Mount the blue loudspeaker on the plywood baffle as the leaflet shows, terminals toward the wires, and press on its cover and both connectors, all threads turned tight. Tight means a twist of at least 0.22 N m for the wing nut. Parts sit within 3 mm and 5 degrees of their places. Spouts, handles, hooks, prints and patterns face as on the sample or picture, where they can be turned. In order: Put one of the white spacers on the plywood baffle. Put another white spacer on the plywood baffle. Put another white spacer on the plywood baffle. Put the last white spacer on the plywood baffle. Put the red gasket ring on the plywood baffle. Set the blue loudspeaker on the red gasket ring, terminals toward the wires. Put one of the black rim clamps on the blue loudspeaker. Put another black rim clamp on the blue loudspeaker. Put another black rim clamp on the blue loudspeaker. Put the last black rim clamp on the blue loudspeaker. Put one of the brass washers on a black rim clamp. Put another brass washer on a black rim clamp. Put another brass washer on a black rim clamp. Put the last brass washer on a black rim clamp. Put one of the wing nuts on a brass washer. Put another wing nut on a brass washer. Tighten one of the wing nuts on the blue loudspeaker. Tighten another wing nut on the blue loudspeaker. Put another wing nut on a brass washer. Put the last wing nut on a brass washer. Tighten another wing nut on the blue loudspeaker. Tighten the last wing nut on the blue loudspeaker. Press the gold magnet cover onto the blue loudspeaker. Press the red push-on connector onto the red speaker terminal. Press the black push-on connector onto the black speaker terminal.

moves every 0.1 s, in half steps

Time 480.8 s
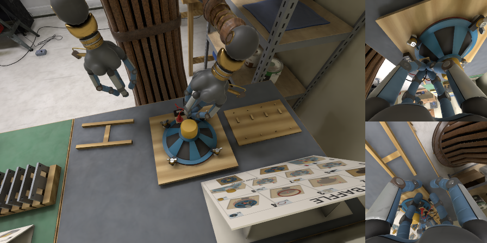C556 R439618367517598496588487547036t500472679i528500679m500528679r473500679e374560459 L503629347456589491563524426012t500516677i515500677m500485677r484501677e520572456

Lt500512502i513501502m499488501r489498502
Lt500504501i506500502m500493502r494499502
Li501500501m500498501r499500501
L499496502
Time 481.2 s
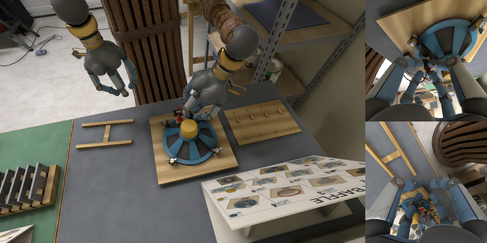C556 R439618367517598496588487547036t500472679i528500679m500528679r473500679e374560459 L503629347456589491563523426028t500524679i524500679m500476679r476500679e520571456

L499480502t500499500m500501500
L503460505t500502500i503500500m500497500r497500500
L514442515500500494500t500508500i508500500m500491500r491500500
L531434530502500488500t500514500i514500500m500484500r486500500
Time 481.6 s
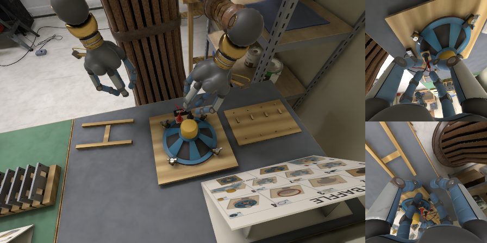C556 R439618367517598496588487547036t500472679i528500679m500528679r473500679e374560459 L506619349459591490564521426037t500528679i528500679m500472679r472500679e520572457

L555444552506500479500t500514500i514500500m500484500r486500500
L577458569509500471500m500490500
L587468579506500466500m500496500
L587476579502498465500t500501500
